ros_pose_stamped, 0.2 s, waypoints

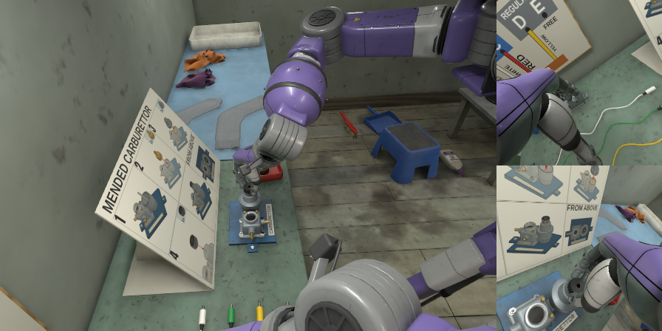R 516 -183 102, 1 0 -100, 52 -85 0, 20, tips 14 28 124, 24 63 126, 6 65 125, -10 42 56. L 538 237 200, 0 0 -100, -100 0 0, 96, tips 15 12 123, 21 -106 124, 4 -106 125, -13 -107 122. Camera 500 348 623, 2 -76 -65, -100 2 -6
right_pose: {position: {x: 0.5157, y: -0.1828, z: 0.1020}, orientation: {x: 0.963, y: 0.270, z: 0.003, w: 0.001}}
right_gripper: {position: 0.0205}
right_thumb: {thumb_x: 0.0138, thumb_y: 0.0283, thumb_z: 0.1238}
right_index: {index_x: 0.0238, index_y: 0.0630, index_z: 0.1256}
right_middle: {middle_x: 0.0058, middle_y: 0.0645, middle_z: 0.1252}
right_ring: {ring_x: -0.0100, ring_y: 0.0424, ring_z: 0.0559}
left_pose: {position: {x: 0.5378, y: 0.2369, z: 0.1998}, orientation: {x: 0.707, y: -0.707, z: 0.000, w: 0.000}}
left_gripper: {position: 0.0960}
left_thumb: {thumb_x: 0.0151, thumb_y: 0.0120, thumb_z: 0.1231}
left_index: {index_x: 0.0211, index_y: -0.1057, index_z: 0.1242}
left_middle: {middle_x: 0.0040, middle_y: -0.1062, middle_z: 0.1253}
left_ring: {ring_x: -0.0125, ring_y: -0.1069, ring_z: 0.1216}

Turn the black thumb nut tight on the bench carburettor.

right_pose: {position: {x: 0.5144, y: -0.1820, z: 0.1040}, orientation: {x: 0.962, y: 0.274, z: -0.001, w: 0.000}}
right_gripper: {position: 0.0053}
right_thumb: {thumb_x: 0.0158, thumb_y: 0.0363, thumb_z: 0.1218}
right_index: {index_x: 0.0228, index_y: 0.0570, index_z: 0.1235}
right_middle: {middle_x: 0.0058, middle_y: 0.0605, middle_z: 0.1231}
right_ring: {ring_x: -0.0100, ring_y: 0.0424, ring_z: 0.0558}
left_pose: {position: {x: 0.5373, y: 0.2372, z: 0.2000}, orientation: {x: 0.707, y: -0.707, z: 0.000, w: 0.000}}
